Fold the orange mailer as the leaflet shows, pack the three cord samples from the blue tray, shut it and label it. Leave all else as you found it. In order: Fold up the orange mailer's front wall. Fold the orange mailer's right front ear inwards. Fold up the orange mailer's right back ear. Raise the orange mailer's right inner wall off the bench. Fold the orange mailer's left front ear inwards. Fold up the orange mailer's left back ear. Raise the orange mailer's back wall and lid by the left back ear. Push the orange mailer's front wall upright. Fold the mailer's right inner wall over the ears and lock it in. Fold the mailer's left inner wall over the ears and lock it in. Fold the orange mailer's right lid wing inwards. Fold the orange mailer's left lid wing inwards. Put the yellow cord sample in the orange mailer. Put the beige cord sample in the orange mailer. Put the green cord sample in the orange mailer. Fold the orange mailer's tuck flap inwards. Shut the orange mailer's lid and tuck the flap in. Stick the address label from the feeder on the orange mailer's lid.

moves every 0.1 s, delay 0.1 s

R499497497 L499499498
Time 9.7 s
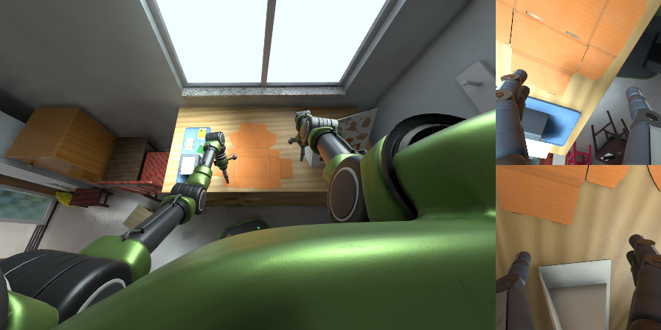C566 R577732379500600499471500596126t500425646i512574647m488574647e560619331 L463727341500600500529500404126t500575645i512426647m488426647e448639278

hold
hold
hold
hold
L500499499
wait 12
R498497499501500500500t500501500i500499500m500499500e498504497 L497499500501500500500t500499500i500501500m500501500
R490495508504500499500t500509500i500491500m500491500e492515488 L488496507504500499500t500491500i500509500m500509500
R480492518507500499500t500512500i500488500m500488500e486517487 L477493516508499499500t500488500i500512500m500512500
R472490526509500499500t500511500i500489500m500489500e483512492 L469491522511499499500t500489500i500511500m500511500
R464487532512500499500t500508500e480508496 L460487527513499499500t500492500i500506500m500506500
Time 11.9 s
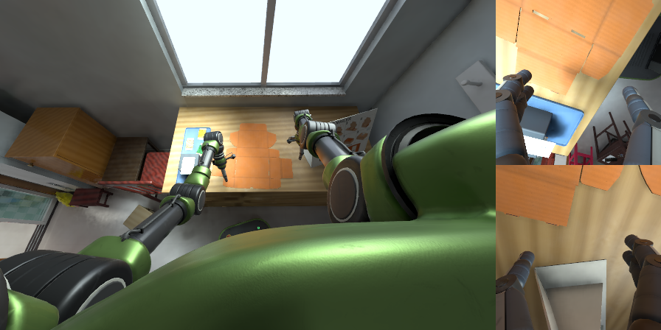C566 R573731383501600504472496596112t500435646i512564647m488564647e556624327 L459726345501600505529504404113t500566646i512436647m488436647e445640277

R455484538514500499500t500507501i500495501m500495501e477506497 L450483532516499500500t500493501i500505501m500505501
R447480541516499500500t500502500i500498500m500498500 L441479534518499501500t500497500i500503500m500503500
R441477542517499501500t500506500i500496500m500496500 L436477532519499502500t500494501i500505501m500505501
R438475538517499503500t500516501i500488501m500488501 L433474527519499504500t500484501i500513501m500513501
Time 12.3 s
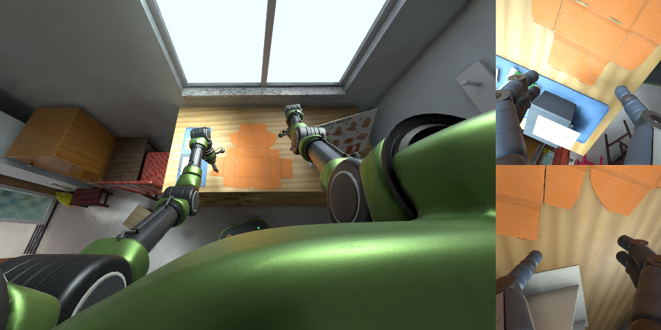C566 R561727394502599517471484594101t500441646i512559648m488559648e551626326 L446721355501598520530519406101t500559646i512441647m488441647e441641276

R436472534517500504500t500501500i500499500m500499500 L432472523519499505500t500498500i500501500m500501500
R435470530516500505500t500510500i500492500m500492500 L431470519518499506500t500490500i500508500m500508500
R434469525516499505500t500491499i500505499m500505499 L431469514517499507500t500509498i500495498m500495498
R432467522515499506500t500493499i500504499m500504499 L430468510516499508500i500496499m500496499
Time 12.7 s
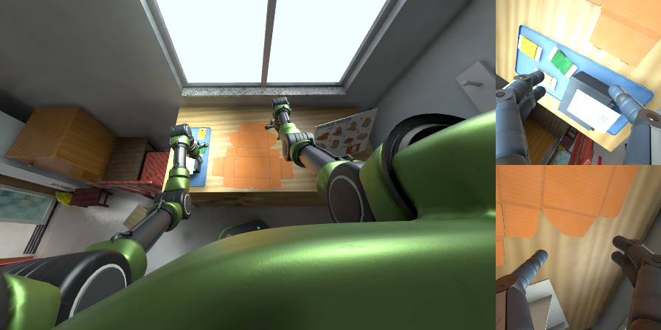C566 R538717409498593537472464589085t500450647i512552648m488552648e541630321 L421711365496591542529541414084t500550647i512448648m488448648e433643271

R432467517514499507500 L430467506515499509500
R431465513514499508500 L431466501514499510500
R432464508513498508500 L432465498513499511500t500501500
R432463503513498508500 L446471496510499509500
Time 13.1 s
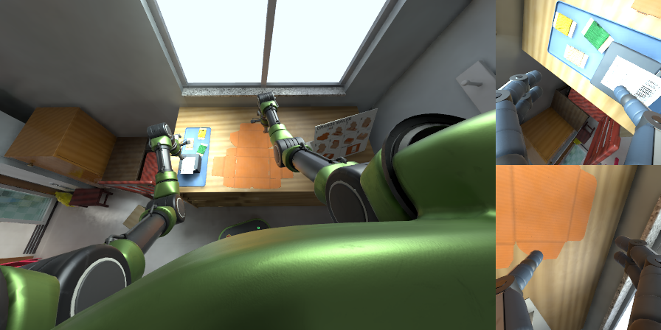C566 R516706415491585552474448581098t500442646i512557647m488557647e534633317 L398700368487581557525558423097t500558645i512444647m488444647e428644266

R433461499512498509500 L467481496507499506500
R447469497510498508500
R468481497
L501499499500500501500
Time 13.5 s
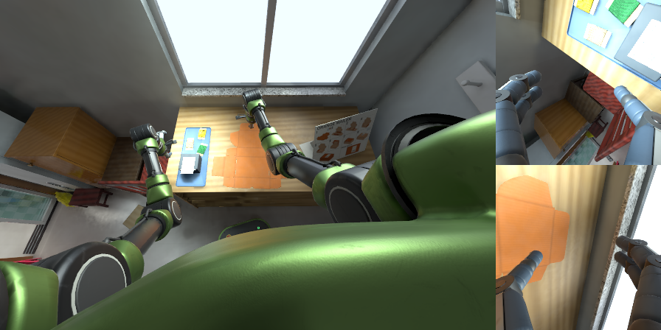C566 R497696416484577561477437574098t500442646i512557647m488557647e530635313 L387694367482576563522565427097t500558645i512444647m488444647e426645265

hold
R500499499
hold
hold
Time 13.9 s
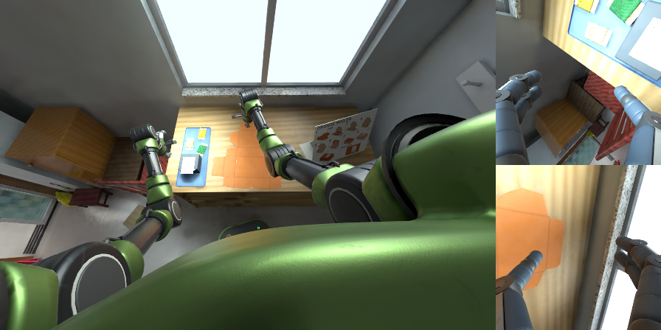C566 R493694416482576563478435572098t500442646i512557647m488557647e529636312 L386694367481576563521565427097t500558645i512444647m488444647e426645265

L500499499
R501498498
R501498498 L501498498
hold
hold
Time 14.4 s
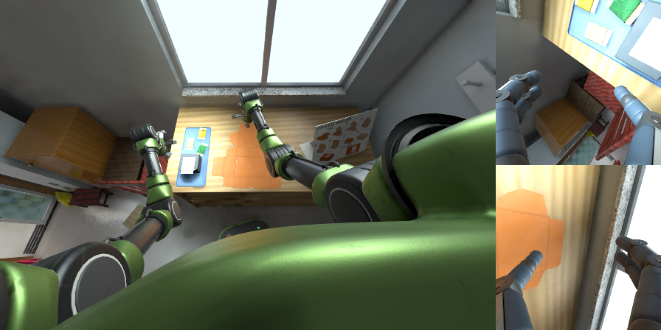C566 R493694416482576563478435572098t500442646i512557647m488557647e529636312 L387694367481576563521565427097t500558645i512444647m488444647e426645264

hold
hold
B499501496
B498503484
B496506468
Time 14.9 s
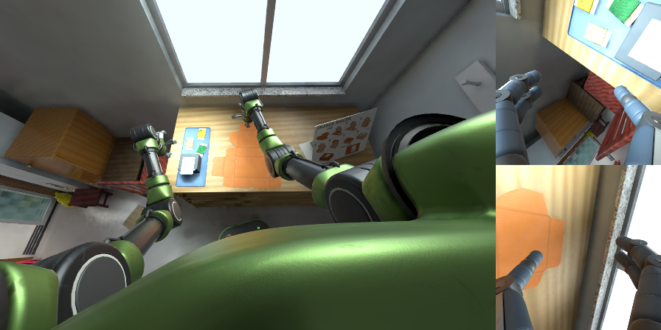C566 R493694416482576563478435572098t500442646i512557647m488557647e528636312 L387694367481576563522565427097t500558645i512444647m488444647e426645264

B495509453
B493512442
B492513434
B491514429
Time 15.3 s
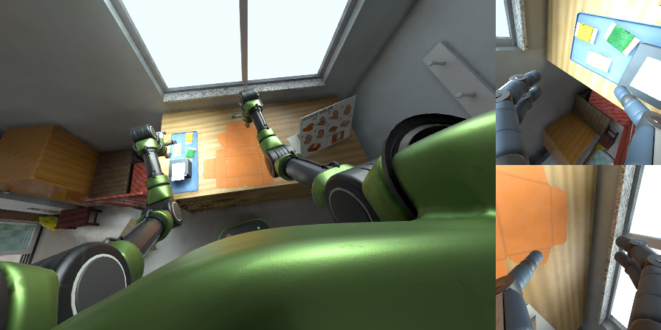C566 R493694416482576563478435572098t500442646i512557647m488557647e529636311 L387694366481576563521565427097t500558645i512444647m488444647e426645264

B491514428
B492514430
B493513437
B494511448
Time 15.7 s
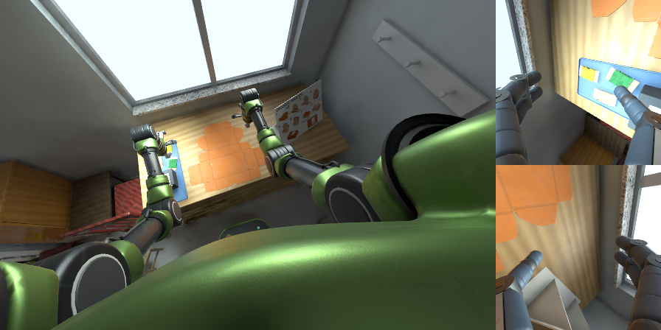C566 R493693416481576563478435572098t500442646i512557647m488557647e528636312 L387694367481576563521565427097t500558645i512444647m488444647e426645265

B495507461
B497504476
hold
hold
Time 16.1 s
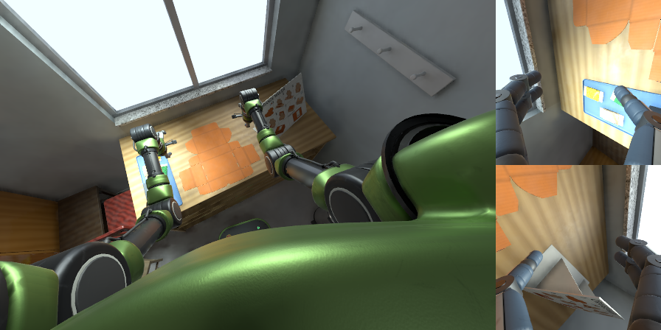C566 R493693416481576563478435572098t500442646i512557647m488557647e529636312 L387694367481576563521565427097t500558645i512444647m488444647e426645265

hold
hold
hold
hold
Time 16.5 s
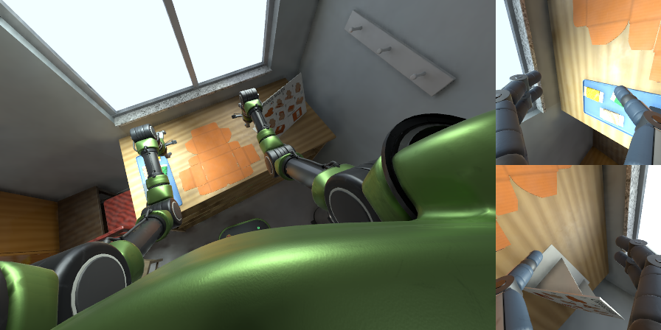C566 R493694416482576563478435572098t500442646i512557647m488557647e529636311 L387694367481576563522565427097t500558645i512444647m488444647e427645264

hold
R501503499e499502503 L501503499e499503502
R501510499e499508503 L501510499e499509502
R500518499e499516503 L500518499e499517502
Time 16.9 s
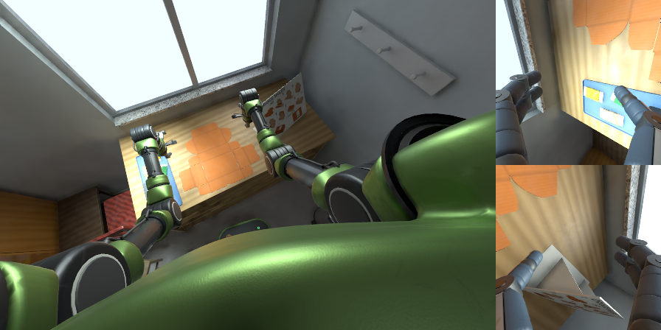C566 R493694416482576563478435572098t500442646i512557647m488557647e529635312 L387694367481576563521565427097t500558645i512444647m488444647e426645265

R500525499e499522502 L500525499e499522502
R500531499e499524503 L500531499e499525502
R501530499e499525503 L501530499e499526502
R501528499e499525502 L501528499e499526502
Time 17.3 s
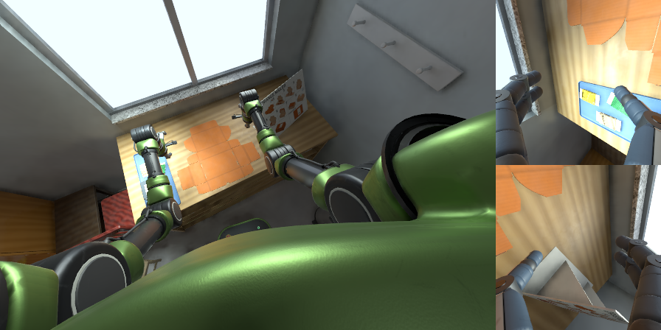C566 R493695416482576563478435572098t500442646i512557647m488557647e529635312 L387695367481576563521565427097t500558645i512444647m488444647e426644264

R501526499e499525502 L501526499e499526502
R501526499e499525502 L501526499e499526502
R500526499e499525502 L500526499e499526502
R500526499e499525502 L500526499e499526502
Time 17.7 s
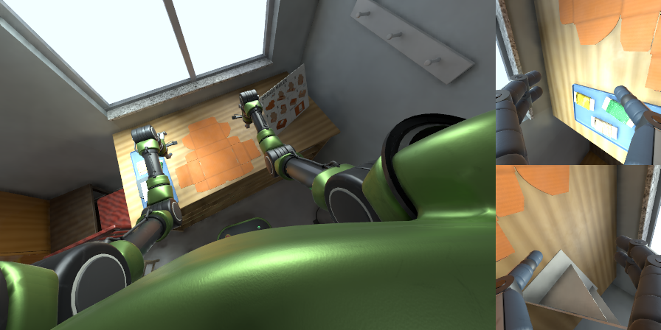C566 R493695416482576563478435572098t500442646i512557647m488557647e529636312 L387696367481576563521565427097t500558645i512444647m488444647e426645264

R500525499e499525502 L500525499e499526502
R501526499e499525502 L500526499e499526502
R501525499e499525502 L501525499e499526502
R501525499e499525502 L501525499e499526502
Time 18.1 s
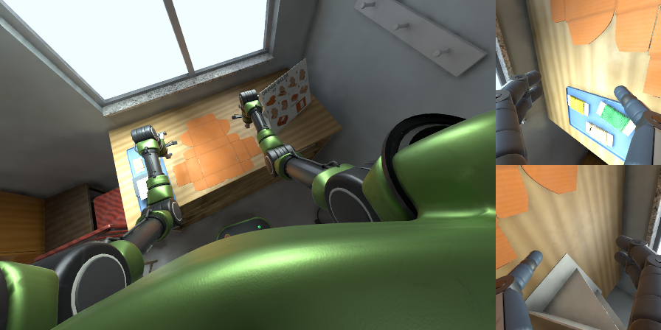C566 R493695416482576563478435572098t500442646i512557647m488557647e529636312 L387696367481576563521565427097t500558645i512444647m488444647e426645264

R500525499e499525502 L501525499e499526502
R500526499e499526502 L501526499e499526502
R500524499e499526502 L500523499e499526502
R501518499e500525501 L500518499e499525503
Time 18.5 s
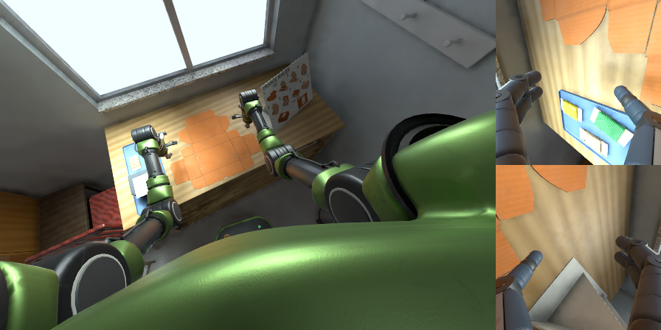C566 R493695416482576563478435572098t500442646i512557647m488557647e529636312 L387695367481576563521565427097t500558645i512444647m488444647e426645264

R501510499e500517501 L500510499
hold
hold
L501500499
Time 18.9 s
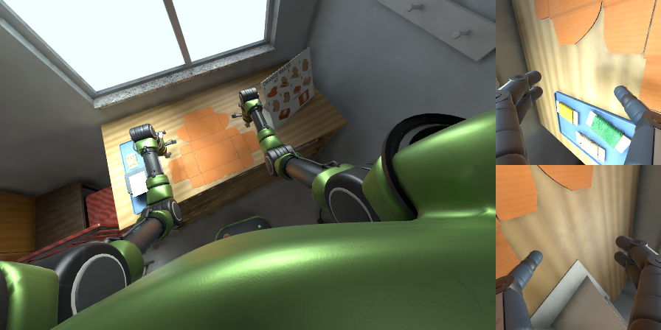C566 R493693416482576563478435572098t500442646i512557647m488557647e529636312 L387693367481576563521565427097t500558645i512444647m488444647e426645264

hold
R500500499
R500500499
R501505498 L501504500
R503519497 L502518499
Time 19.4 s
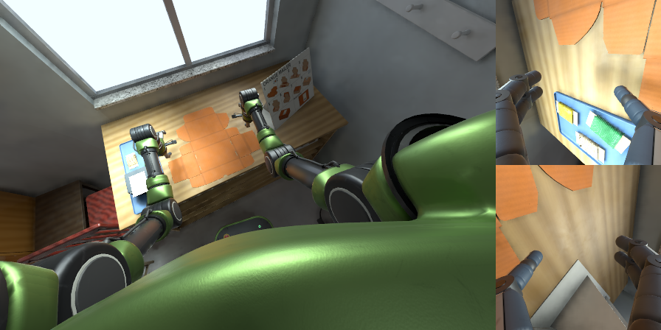C566 R493693416482576563478435572098t500442646i512557647m488557647e529636312 L387694367481576563521565427097t500558645i512444647m488444647e426645265

R505531496 L503529499
R505531496 L503530497
R504523495 L503523496
R504512494 L503512494
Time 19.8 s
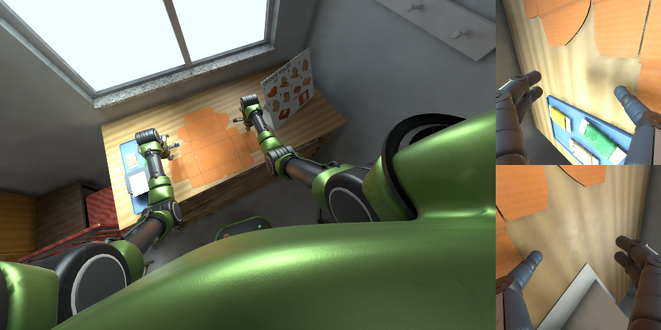C566 R494703415482576563478435572098t500442646i512557647m488557647e529636312 L387703366481576563521565427097t500558645i512444647m488444647e427645264

R506505490499501500500 L505505493
R514504484 L509504496498500499500
R522503479497500500500t500495499 L514503499497500499500t500504500
R528503475497500499500t500494499 L517503502496500499500
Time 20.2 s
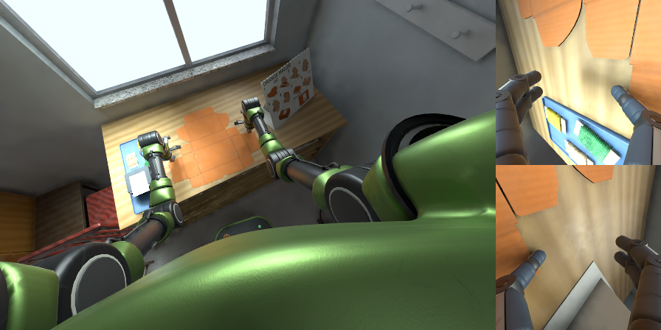C566 R497704412482576562479435573093t500447646i512557647m488557647e530638310 L389704366482576562522565427093t500554646i512444647m488444647e428646264

R530503473496500499500t500492498 L518503504497500499500t500507500
R530503473497500499500t500491498 L519503505497500499500t500507499
R527503475497500499500t500491498 L517503504497500498500t500508499
R519503482t500491498 L512503503t500509498
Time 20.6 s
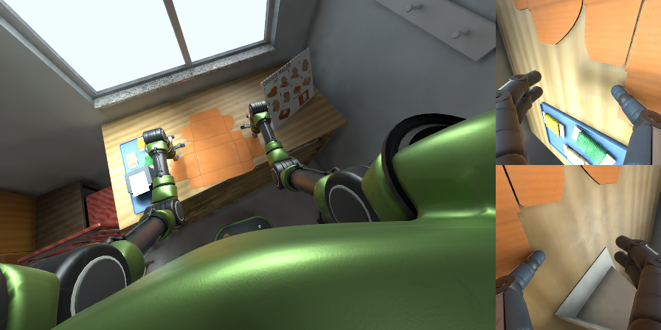C566 R507704404482579559478438576094t500445646i512557647m488557647e536644301 L395704368482579558522561424094t500555646i512444647m488444647e429645267

Rt500490499 L507503501499500499500t500509498
Lt500509498
Rt500490499
Rt500489498
Rt500494499i500499500m500499500
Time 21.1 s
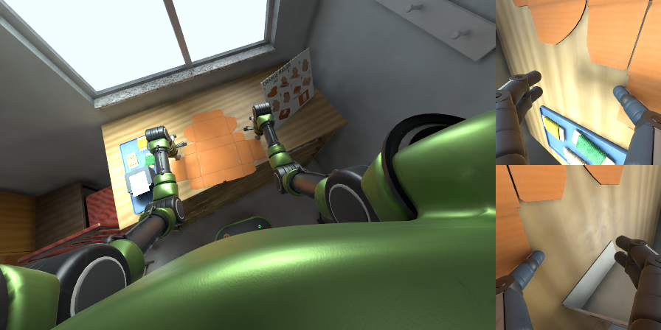C566 R509704402483579558478439576095t500445646i512557647m488557647e537645299 L396704368483580557522560423096t500557646i512444647m488444647e429645268

R501495499t500507500i500491500m500491500 L502494499
R500483500t500510499i500489500m500489500 L502483501
R492480485t500511498i500489499m500489499 L510481499500490495500t500507499
R482486461t500511493i500489493m500489493 L522486494500477489500t500499500
R473497438502500500500t500513486i500488488m500488488 L533497489500466483500t500495501
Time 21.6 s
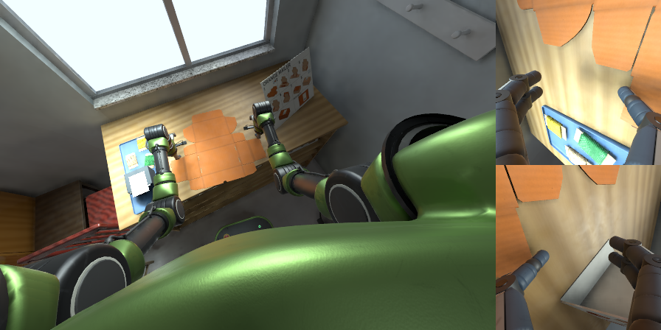C566 R508700399483580558478440577074t500454645i512546646m488546646e537647294 L398700368482581556528559424103t500564644i512444647m488444647e429645266

R469502427t500510489i500490490m500490490 L539502486500461480500t500494501
R468504425503499501500t500507498i500495499m500495499 L540504486500460479500
R468505425t500502495i500497495m500497495 L541505486499459479500
R468506425502499501500t500504498i500497499m500497499 L541506486499459479500
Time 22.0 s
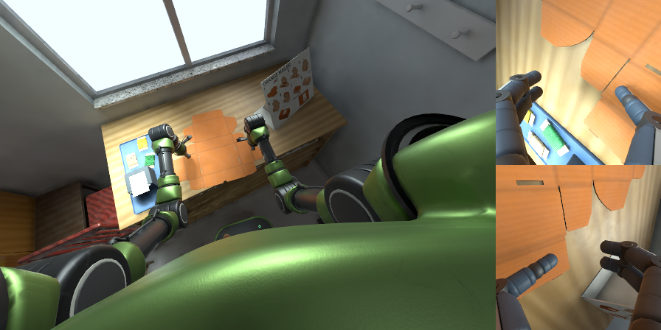C566 R497700377483578560478438575052t500466635i512535638m488535638e540652275 L410701364477585547569548446098t500559645i512444647m488444647e433647263

R467506425t500497499i500502499m500502499 L541506486499459479500t500499500
R471507424501500501500t500501500i500500499m500500499 L541506486499459479500
R476510423501500501500t500507497i500495498m500495498 L540505486499458479500
R482513422t500501497i500498495m500498495 L540505486500458479500
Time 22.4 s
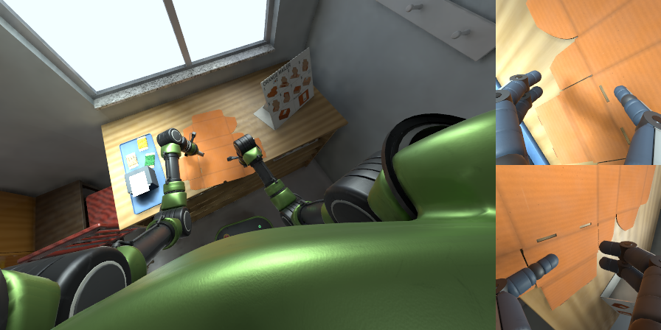C566 R488702355482577561478436574051t500466633i512534636m488534636e544654264 L422703360478590537593531479097t500558645i512444647m488444647e435649258

R485516423t500504498i500498499m500498499 L539506485500459479500
R490524441t500496499i500502497m500502497 L531512488500468483500
R495534466 L519520493
R496533494 L508525497
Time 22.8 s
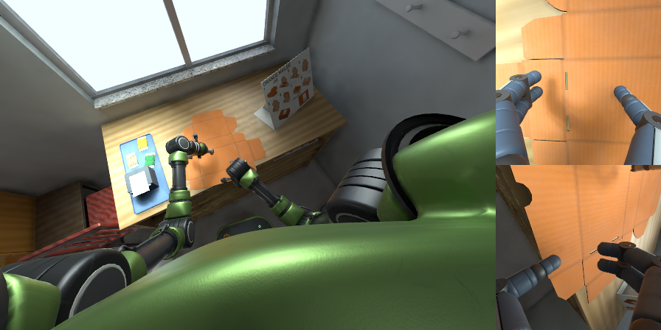C566 R482709329482576562478435573045t500469630i512531632m488531632e556653254 L435706356485595527596508527097t500558645i512444647m488444647e438652250

R495523513i500501500m500501500 L502525499
R494511517 L500518499
L499510499
hold
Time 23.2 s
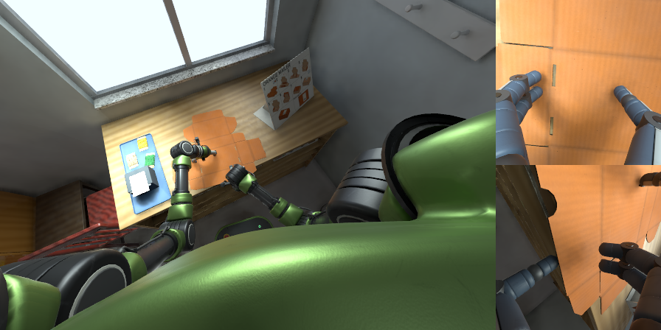C566 R480716331482576562478436573048t500467629i512532631m488532631e553654255 L436711356487595527595504530097t500558645i512444647m488444647e438652250

Lt500500501
hold
Lt500500501
hold
Lm500501500
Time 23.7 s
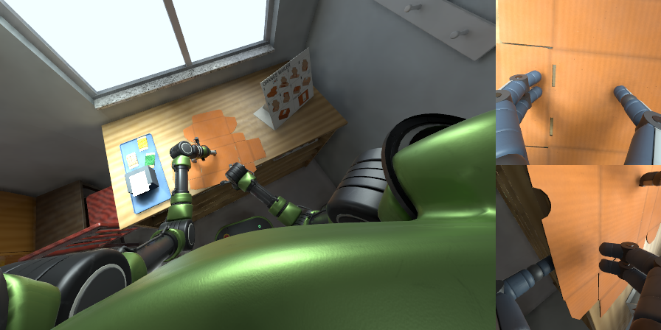C566 R480716333482577562478436573048t500467629i512532631m488532631e552654257 L436711356488595527595504530097t500557645i512444647m488443646e438652251

R500500502 Lt500500501
hold
hold
R500501501
Lm500501501
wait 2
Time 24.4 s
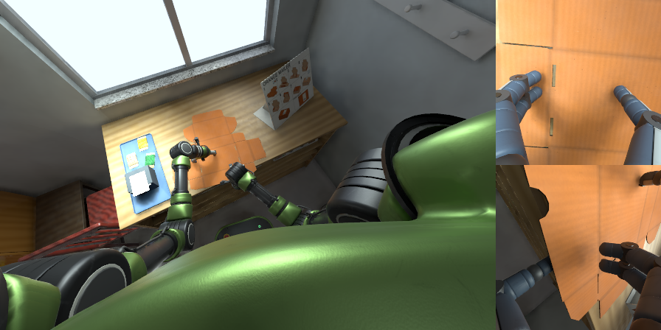C566 R480717333482577562478436573048t500467629i512532631m488532631e552654257 L436711356488595528595503530097t500557646i512444647m488443646e438652251

R499500499500499500500
R498498498
R498492498
R499484499
R499478502499500500500
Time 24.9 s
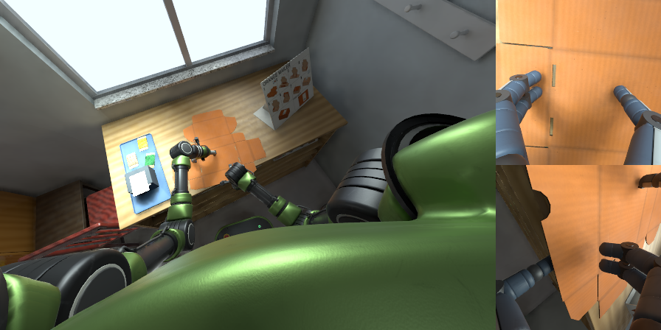C566 R479715333481576562477436573048t500467629i512532631m488532631e552654257 L436711356488595527595503530097t500557646i512444647m488443646e438652251

R498476506498500500500
R496473512
R494472519
R491472527
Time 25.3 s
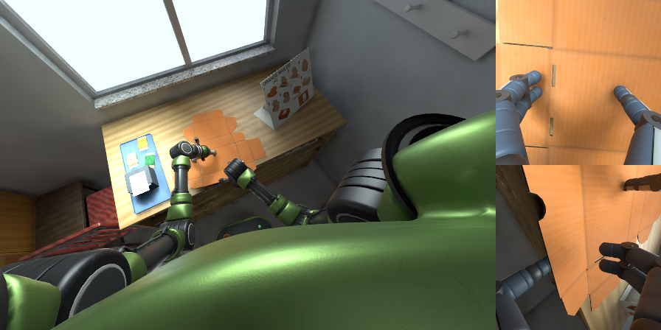C566 R479709334481577560477437574051t500464630i512532631m488532631e551654258 L436711356488595527595503530097t500557646i512444647m488443646e438652251

R489475534t500505499 Lm500501501
R487482538t500506499
R487488540t500507499
R487497540t500507499
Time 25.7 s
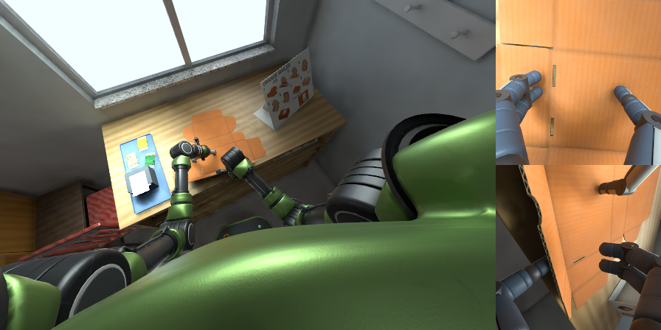C566 R475700345481578560477437574051t500465630i512532631m488532631e542654266 L436711357488595528595504531097t500558646i512444647m488444647e438652251

R488505539t500505499 L500510497
R489513535t500504499 Lt500499500
R491517530
R494515521 Lm500501500
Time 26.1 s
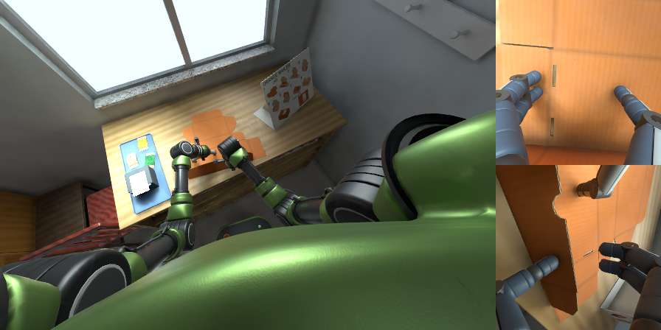C566 R472702356481578560477437575048t500468629i512532631m488532631e536653273 L436711357487595528595504531097t500558646i512444647m488444647e438652251

R497507510501500500500
R502491493505500501500t500500502 Lm500501500
R507474477509500502500
R509459469512500504500t500499503
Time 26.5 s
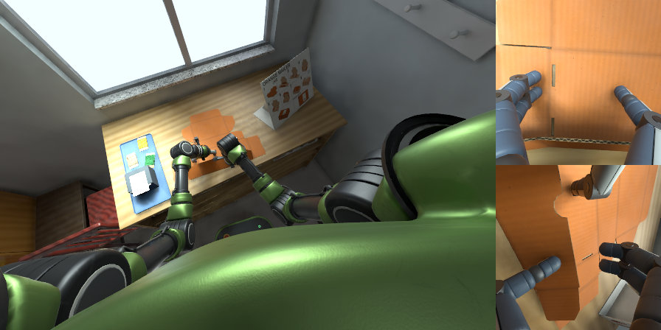C566 R471703358481578560477437574045t500470628i512532631m488532631e535652274 L436711357487595528595504531097t500558645i512444647m488443646e438652251

R510453469513500504500t500499502
R507464479510500503500t500499501 Lt500498501
R504480489t500499500
hold
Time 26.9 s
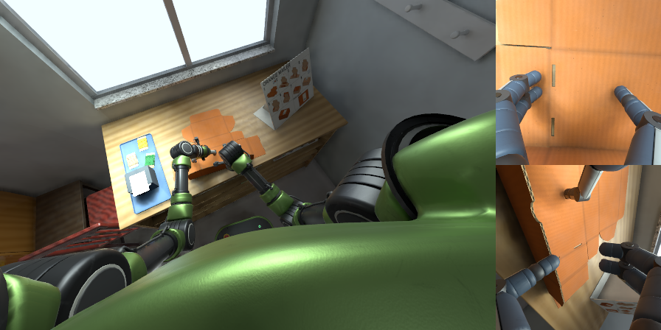C566 R474689349478568570480427565047t500468630i512532631m488532631e544654263 L436711357487595528595503531097t500558645i512444647m488443646e438652251

Rt500499499 Lm500502501
R500500499
hold
hold
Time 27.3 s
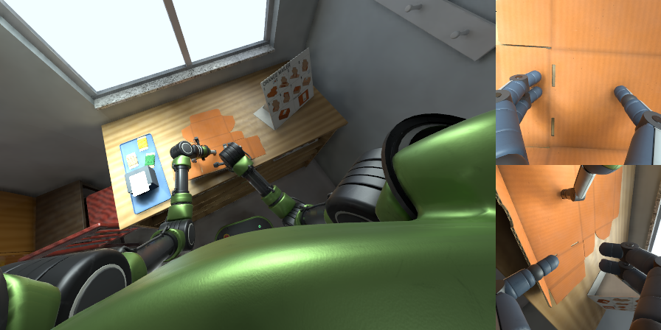C566 R474688348478567571480426564048t500467630i512532631m488532631e545654262 L436711357487595528595503531097t500558645i512444647m488443646e438652250

Lt500498501
R500500499
Lm500502501
hold
Lt500497501
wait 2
R506497497491507507500
R513494494481515514500 Lm500503501
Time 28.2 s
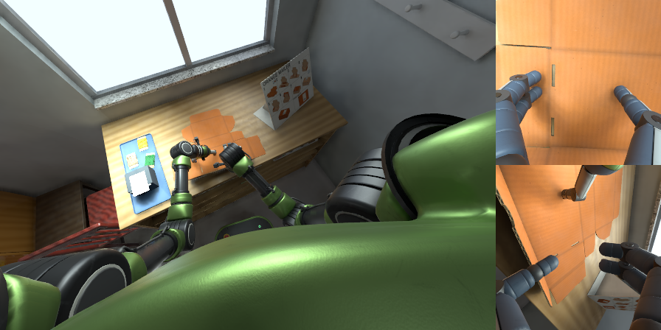C566 R474688348478567571480426564048t500467629i512532631m488532631e545654262 L436711357488595528595503531097t500558646i512444647m488443647e438652251

R518491492473520519500
R520491491471521521500
R520491491471522522500
R520491491471522522500
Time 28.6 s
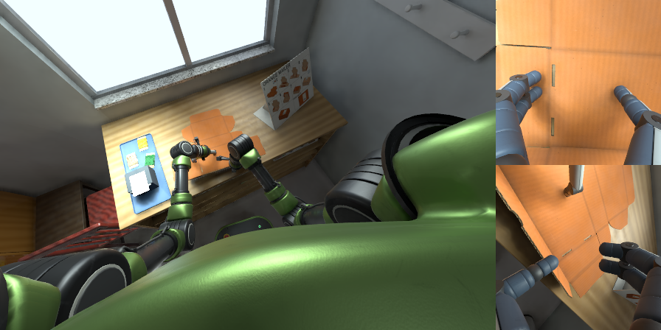C566 R480686345476580554510446584048t500467629i512532631m488532631e545654263 L436711357488595528595503531097t500558646i512444647m488443647e438652251

R520492492471523522500
R520493492472523522500
R519497493471523522500
R519501494470521521500
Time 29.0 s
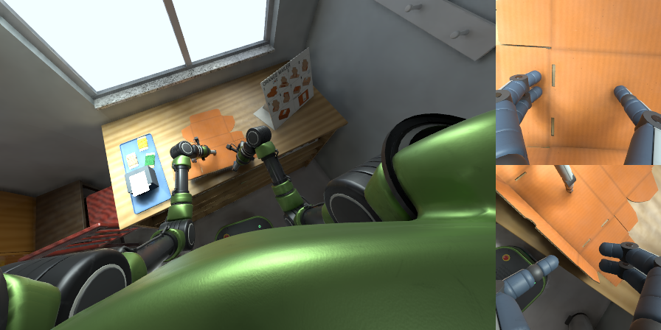C566 R486683342466588534543482589048t500467629i512532631m488532631e546654262 L436711357488595528595503531097t500558646i512444647m488443647e438652250

R519504495469520521500
R519506495469520521500 Lm500504501
R519506495469520522500
R519507494470520521500
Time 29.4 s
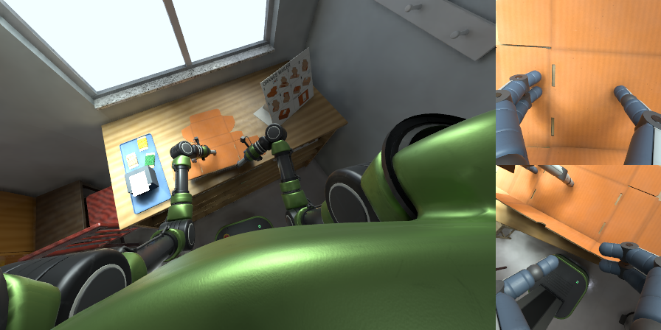C566 R492684340452587515560519578048t500467629i512532631m488532631e547654262 L436711357488595528595503531097t500558646i512444647m488443647e438652250

R519510490473519519500
R518516486477517516500
R513526487485511511500
R507536491 Lt500497500
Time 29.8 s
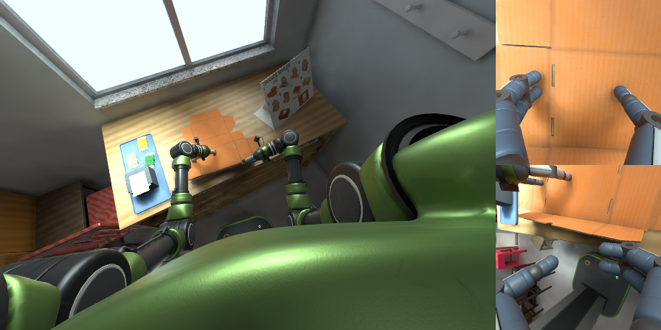C566 R498688336434575501566558548048t500467629i512532631m488532631e547654257 L436711357488595528595503531097t500558646i512444647m488443647e438652250

R503542495
R500542500
R496528514
R491511529500500499500
